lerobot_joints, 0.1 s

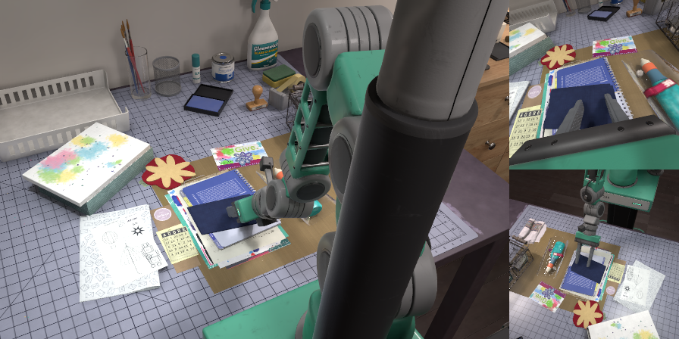R joints 16 14 42 114 -13 -32 161, 522 -59 787, 69 1 -72, 1 -100 0, 48. Torso joints 536. Camera -202 325 1624, 65 -37 -66, -46 -89 4
{"j1.pos": 15.6, "j2.pos": 14.2, "j3.pos": 41.7, "j4.pos": 114.3, "j5.pos": -13.1, "j6.pos": -32.0, "j7.pos": 161.1, "grip.pos": 43, "t1.pos": 535.8}

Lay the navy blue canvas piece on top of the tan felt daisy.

{"j1.pos": 15.5, "j2.pos": 14.4, "j3.pos": 41.8, "j4.pos": 114.1, "j5.pos": -13.0, "j6.pos": -32.0, "j7.pos": 161.1, "grip.pos": 34, "t1.pos": 535.7}
